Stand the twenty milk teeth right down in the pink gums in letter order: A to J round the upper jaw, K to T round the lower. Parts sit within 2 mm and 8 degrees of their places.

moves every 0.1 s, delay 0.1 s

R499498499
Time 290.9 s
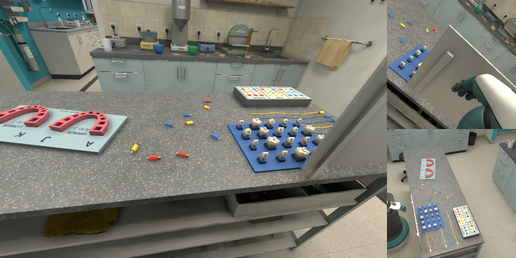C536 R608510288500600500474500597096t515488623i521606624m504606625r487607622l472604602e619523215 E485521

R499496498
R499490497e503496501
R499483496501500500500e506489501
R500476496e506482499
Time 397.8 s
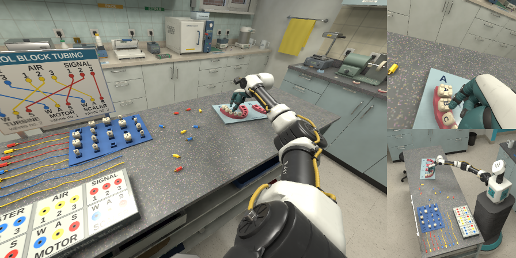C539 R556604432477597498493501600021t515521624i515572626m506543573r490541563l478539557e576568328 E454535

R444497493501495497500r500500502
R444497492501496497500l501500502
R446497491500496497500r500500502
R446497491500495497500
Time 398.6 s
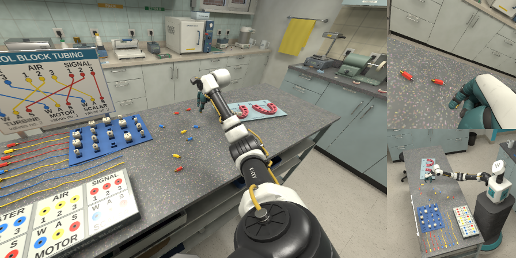C539 R509603426486599497479500598021t515522624i515572626m506543574r490541566l479539560e548589335 E454535

R448498485501495497500
R448499484501495497500
R449499483501495497500
R449499481501495496500
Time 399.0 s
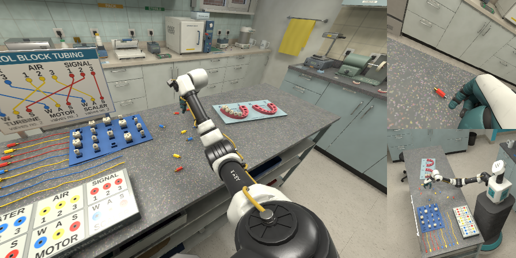C539 R487603420491600497472500596021t515522624i515572626m506543574r490541566l479539560e528595334 E454535

R449499479501496497500
R450500478501496497500
R450500477501495497500
R451500476501495497500
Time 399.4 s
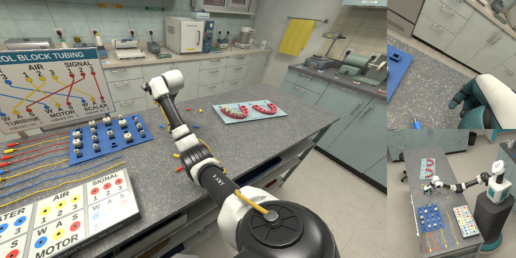C539 R463603410497600498465500593021t515522624i515572626m506543574r490541566l479539560e503598328 E454535

R451501475502495497500
R452501474502495497500
R453501473501495497500
R454501472501496497500
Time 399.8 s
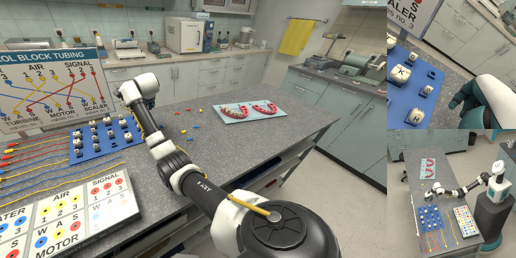C539 R444604401501600500458500591021t515522624i515572626m506543574r490541566l479539560e491597321 E454535

R453501471502496498500
R454501471502495498500
R458501473502495498500
R463501476501496498500
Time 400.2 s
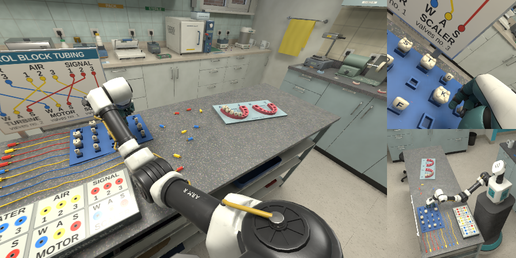C539 R424605389505600503452500588021t515522624i515572626m506543574r490541566l479539560e477595311 E454535

R470502480501497498500
R478501485
R486502490501499499500
R492502493
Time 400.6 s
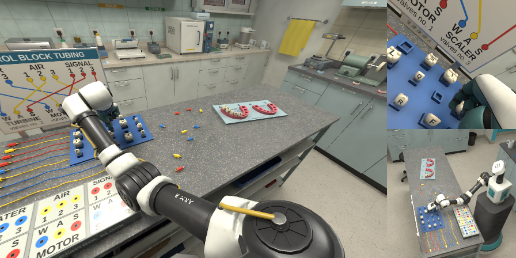C539 R412607382507600504449500586021t515522624i515572626m506543574r490541566l479539560e469592305 E454535

hold
R499499498
hold
hold
R500510498t500505500i500494500
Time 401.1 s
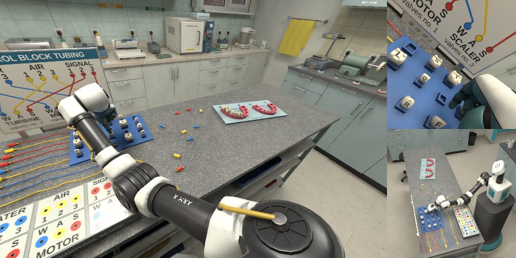C539 R411608381508600505449500586021t515522624i515572626m506543574r490541566l479539560e468592304 E454535

R501521499
R501519499t500505500i500493500
R500509499t500505500i501493500
R500503498t500504500i501493500
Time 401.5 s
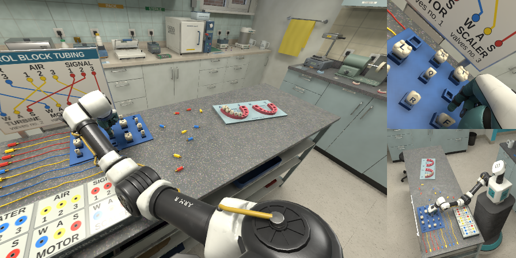C539 R411614381508600504449500586014t515526624i515567626m506543574r490541566l479539560e470595303 E454535

Rt500504500i501493500
Rt500504500i501493500
Rt500505500i501493500
Rt500504499i500495498
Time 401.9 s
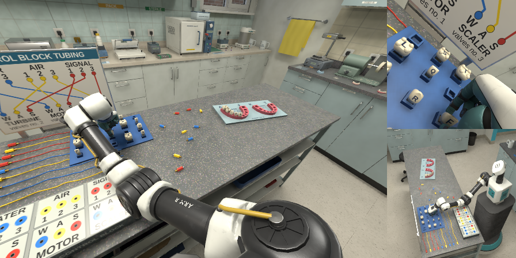C539 R411616381508600505449500586006t515530625i516559626m506543574r490541566l479539560e470595302 E454535

Rt500509497i501490496m500500498r500500498l500500498
R500498499t501515494i502485493m500500497r500500497
R500492499t502517495i503485494l501500497
R500484499t502517495i503484494m500500497r500500497
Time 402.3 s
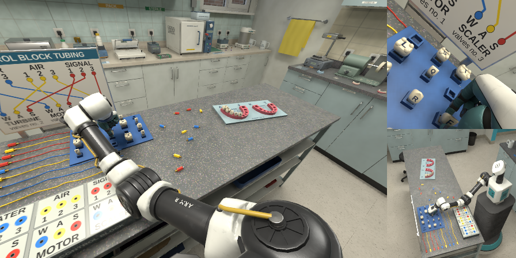C539 R411616381508600505449500586004t515531624i516558626m506543572r490541565l479539558e470595302 E454535

R501475499m500500497r500500497l501501497
R504471500m500500497
R509472503m500500497r500500497l500500498
R516477506m500500497l500500498
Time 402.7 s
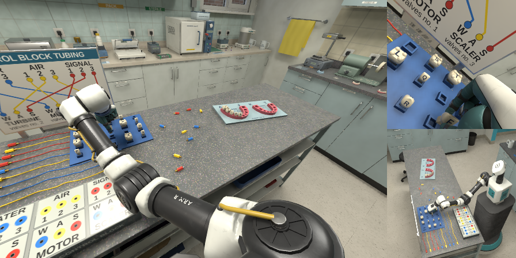C539 R412607382507600505449500586004t515532624i516558626m506544569r490541561l479540555e469592304 E454535

R526483512
R535488517m500500497r500501497l500501498
R543493521500499500500
R547495523
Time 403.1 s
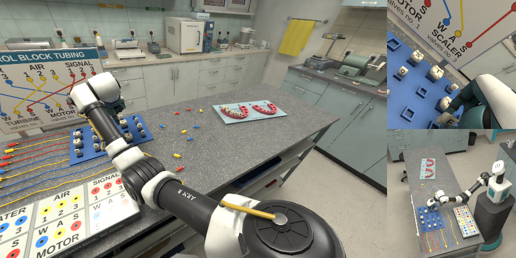C539 R422600387507600505449500586004t515532624i516558626m506544566r490541559l479540553e473592310 E454535

R548497522m500501498r500501498l500501499
R549496522
R549496522
R549496522
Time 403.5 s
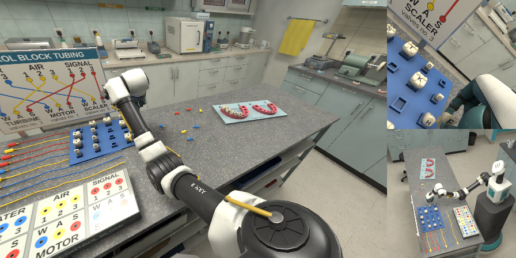C539 R443599397507600505448500585004t515532624i516558626m506545563r490542556l478541551e486596319 E454535

R548497520
R549497520
R550497520
R550497519500499500500
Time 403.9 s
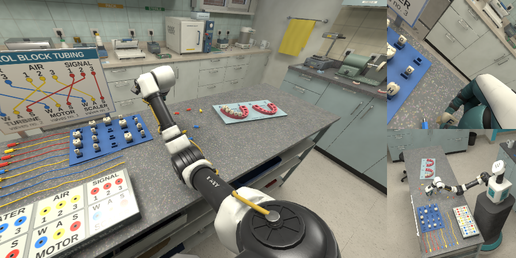C539 R464598407507600505448500585004t515532624i516558626m506545563r490542556l478542551e503597328 E454535

R550498518
R550498518
R550499516
R551498516
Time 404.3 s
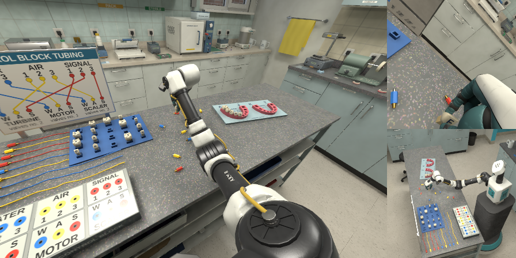C539 R489598417507600505447500585004t515532624i516558626m506545563r490542556l478542551e528594335 E454535

R552499515
R551499515
R551499514t503516495r500501500
R552499513
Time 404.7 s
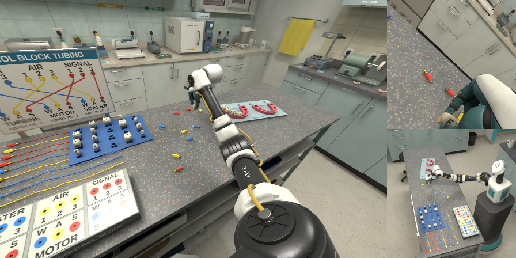C539 R508599423507600504447500585004t515532624i516558626m506545563r490542556l478542551e542590336 E454535

R552500513500499500500
R552500513
R552500512
R551500511
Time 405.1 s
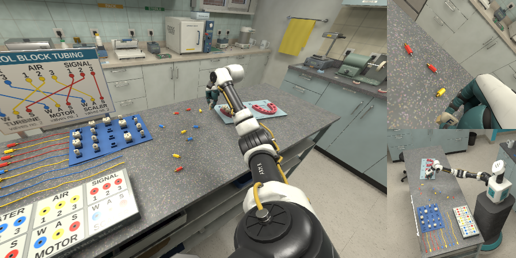C539 R531600430507600504446500584004t516532624i516558626m506545563r490543556l478542551e555582336 E454535

R547501509
R543500508
R533500506
R523499503
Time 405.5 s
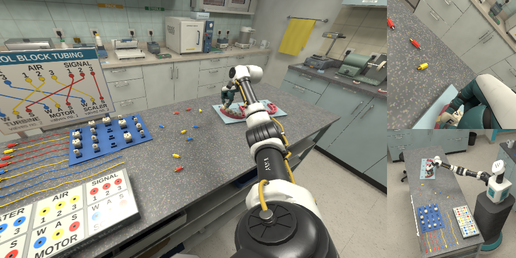C539 R551601435507600504446500584004t516532624i516558626m506545563r490543556l478542551e557574337 E454535

R513499500
R508498499
hold
hold
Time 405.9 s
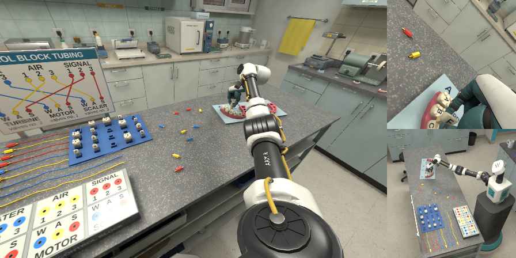C539 R559601437507600504446500584004t516532624i516558626m506545563r490543556l478542551e553569340 E454535

hold
R500498496
hold
R500498496 B498498500
B491493500
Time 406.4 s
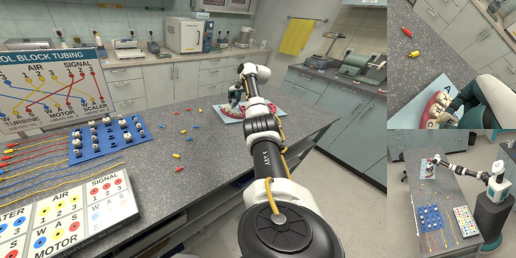C539 R559601437507600504446500584004t516532624i516558626m506545563r490543556l478542551e554569339 E454535

B483487499
B477482499
B474480499
B476482499
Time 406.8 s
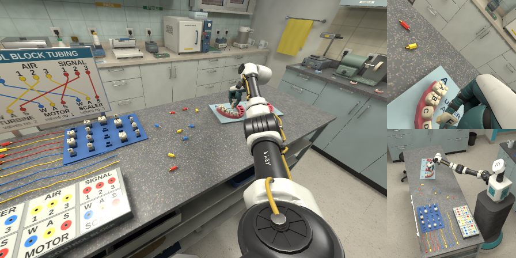C539 R561601437507600504446500584004t516532624i516558626m506545563r490543556l478542551e555569339 E454535

B482487499
B491493499
hold
hold
